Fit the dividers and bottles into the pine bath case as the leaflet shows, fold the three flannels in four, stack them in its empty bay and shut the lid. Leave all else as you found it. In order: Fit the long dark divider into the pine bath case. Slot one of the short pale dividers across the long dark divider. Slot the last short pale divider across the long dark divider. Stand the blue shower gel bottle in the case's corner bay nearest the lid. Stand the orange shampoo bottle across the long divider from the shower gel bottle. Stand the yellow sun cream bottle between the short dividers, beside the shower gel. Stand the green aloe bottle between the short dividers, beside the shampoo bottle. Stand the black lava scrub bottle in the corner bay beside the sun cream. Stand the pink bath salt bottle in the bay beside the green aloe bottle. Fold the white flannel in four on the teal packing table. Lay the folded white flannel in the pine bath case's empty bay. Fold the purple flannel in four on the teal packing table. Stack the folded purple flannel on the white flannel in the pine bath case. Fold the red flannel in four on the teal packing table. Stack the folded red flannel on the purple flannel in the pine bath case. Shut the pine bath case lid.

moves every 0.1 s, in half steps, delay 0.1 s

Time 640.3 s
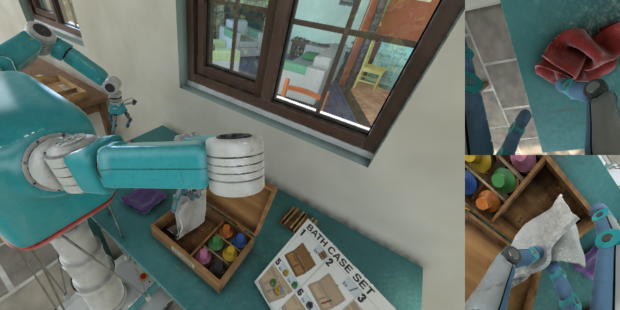C537 R476648377500600499420500560006t500493622i573500623m500512625r427500623e504559319 L369664505499600500600501497045t500529623i595500610m500471623r404500608e313564494

R511510491
R514516488
R517518487
R520522485500498500500
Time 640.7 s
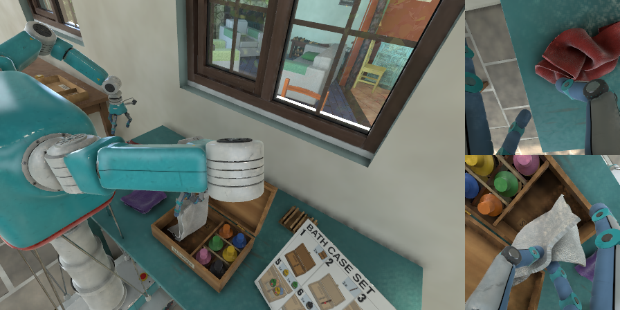C537 R479651375500600499420500560006t500493622i573500623m500512625r427500623e503560318 L369664505499600500600501497045t500529623i595500610m500471623r404500608e313564494

R520524483
R520526483
R520526483
R518524485
